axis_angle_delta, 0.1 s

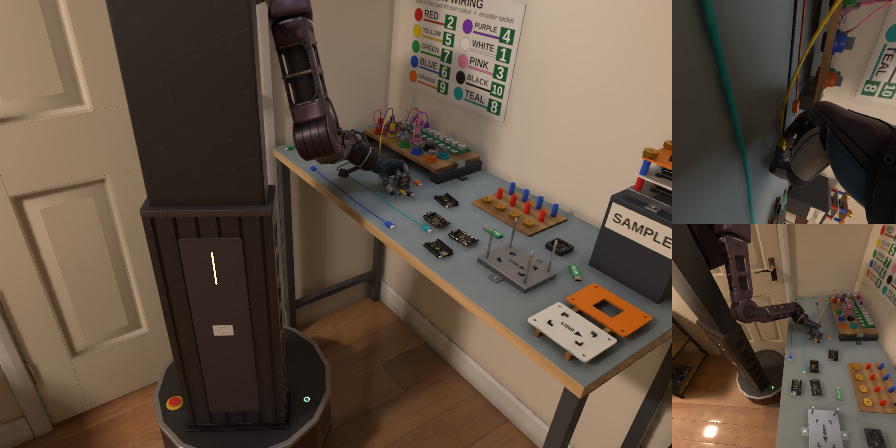R 122 -453 804, -60 -48 -64, 62 -78 0, 3, tips 15 27 91, 15 48 92, 5 37 57, -8 34 51, -18 33 47. Base. Camera -1053 -221 1446, 85 -4 -53, -4 -100 1

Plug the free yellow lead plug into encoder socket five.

position: -0.1 0.1 -0.2; rotation: 0.77 0.64 -0.08 0.3; gripper: 0.0; thumb: 0.2 1.9 -1.1; index: 0.4 -1.9 -1.2; middle: 0.0 0.0 -0.1; ring: 0.0 0.0 -0.1; little: 0.0 0.0 -0.1
base: 0.0 0.0 0.0
